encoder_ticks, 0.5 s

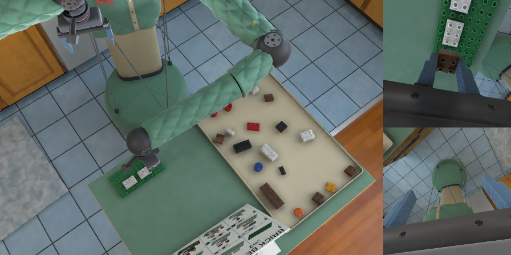R joints 116 40 -75 125 -56 103 -88, 489 -83 449, 0 0 -100, 0 -100 0, 110. L joints 94 27 -99 101 92 -82 6, 755 -7 77, 0 0 -100, -92 -39 0, 31. Torso joints 660. Camera 1204 78 1335, -40 7 -91, 22 97 -3
3362,2506,1195,3473,1413,3218,1041,110,3115,2356,918,3193,3091,1117,2118,31,660

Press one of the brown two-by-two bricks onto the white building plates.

3364,2506,1196,3471,1414,3219,1041,110,3090,2327,912,3168,3070,1129,2126,0,659
